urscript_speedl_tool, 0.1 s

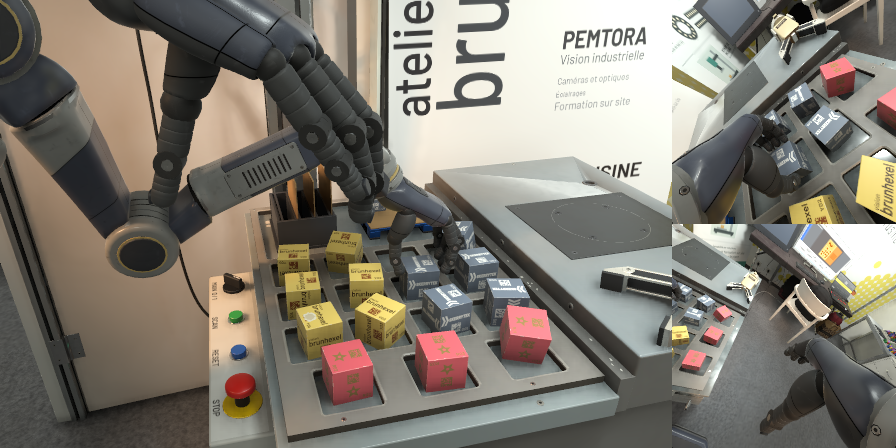R -48 117 287, 0 100 0, 100 0 -4, 96, tips 15 -12 123, 21 106 124, 4 106 125, -13 107 122, -28 104 102. L 117 397 658, 0 100 0, -99 0 -12, 52, tips 15 -15 124, 21 -81 125, 4 -82 125, -13 -81 122, -28 -83 110. Base. Camera 1157, -1 44 90, 100 2 0

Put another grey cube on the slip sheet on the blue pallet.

speedl(in_tool([0.000, 0.000, 0.000, 0.00, 0.00, 0.00]), a=5) # right
rq_move(0) # right
set_thumb([0.000, 0.000, 0.000]) # right
set_index([0.000, 0.000, 0.000]) # right
set_middle([0.000, 0.000, 0.000]) # right
set_ring([0.000, 0.000, 0.000]) # right
set_little([0.000, 0.000, 0.000]) # right
speedl(in_tool([0.002, -0.005, 0.017, 0.00, 0.00, 0.00]), a=5) # left
rq_move(141) # left
set_thumb([0.000, -0.012, 0.000]) # left
set_index([0.000, 0.000, 0.000]) # left
set_middle([0.000, -0.041, 0.000]) # left
set_ring([0.000, 0.000, 0.000]) # left
set_little([0.000, 0.000, 0.000]) # left
set_base([0.000, 0.000, 0.00])
